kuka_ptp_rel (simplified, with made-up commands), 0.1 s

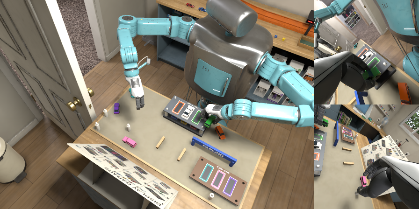R joints 106 50 -84 99 97 -63 -2, 542 -169 1051, 0 0 -100, 62 78 0, 34, tips 15 22 124, 21 71 125, 4 72 125. L joints 119 57 -110 126 115 -49 -31, 377 133 987, 0 1 -100, 0 100 1, 22, tips 15 -28 124, 21 -66 125, 4 -66 125. Torso joints 268. Base. Camera 1009 279 1910, -48 -35 -81, -62 79 2

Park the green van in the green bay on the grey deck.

R: PTP_REL {A1 -0.08, A2 -0.10, A3 -0.06, A4 -0.07, A5 -0.08, A6 0.06, A7 0.02}
R: GRIP(33.6)
L: PTP_REL {A1 -0.18, A2 -3.22, A3 -0.88, A4 0.42, A5 -3.84, A6 2.64, A7 5.87}
L: GRIP(7.8)
